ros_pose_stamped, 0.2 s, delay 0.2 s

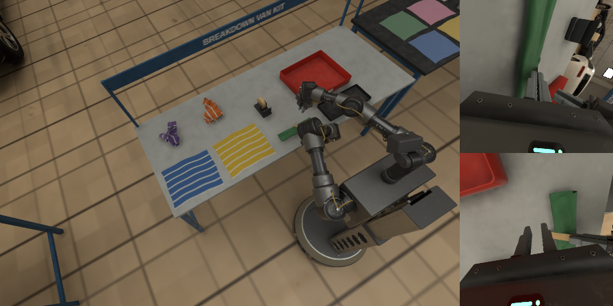R 686 -79 83, 0 0 -100, -100 -1 0, 20. L 598 -12 40, 83 1 -56, 56 2 83, 1. Base. Camera 15 696 1407, 43 -15 -89, -48 -87 -9
right_pose: {position: {x: 0.6858, y: -0.0794, z: 0.0833}, orientation: {x: 0.711, y: -0.703, z: -0.001, w: 0.000}}
right_gripper: {position: 0.0200}
left_pose: {position: {x: 0.5977, y: -0.0121, z: 0.0402}, orientation: {x: 0.618, y: 0.631, z: 0.331, w: 0.331}}
left_gripper: {position: 0.0015}
base: {forward: 0.0000, left: 0.0000, turn_left: 0.000}

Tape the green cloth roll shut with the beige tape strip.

right_pose: {position: {x: 0.6857, y: -0.0794, z: 0.0833}, orientation: {x: 0.711, y: -0.703, z: -0.001, w: 0.000}}
left_pose: {position: {x: 0.5940, y: -0.0119, z: 0.0347}, orientation: {x: 0.615, y: 0.626, z: 0.341, w: 0.337}}
left_gripper: {position: 0.0000}
base: {forward: -0.0001, left: 0.0000, turn_left: 0.000}
